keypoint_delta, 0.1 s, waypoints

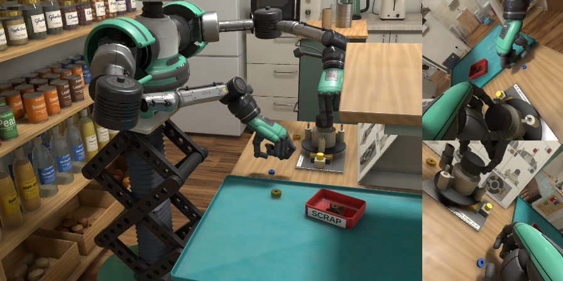R 143 518 1056, 1 100 -1, 95 -1 -30, 15, tips 17 25 106, 17 69 108, 6 43 74, -10 40 66, -22 39 59. L 303 441 1160, 3 100 -1, 32 0 95, 27, tips 15 -18 124, 15 -75 125, 6 -45 63, -10 -43 56, -22 -42 51. Base. Camera 558, -2 39 92, 100 5 0

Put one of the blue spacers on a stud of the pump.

R500501500496500502504500498t500499500i500500500m500500500r501500500l500500500 L499501500496499486505499514t502474494i503525493m500500500r500500500l501501501 B500500500
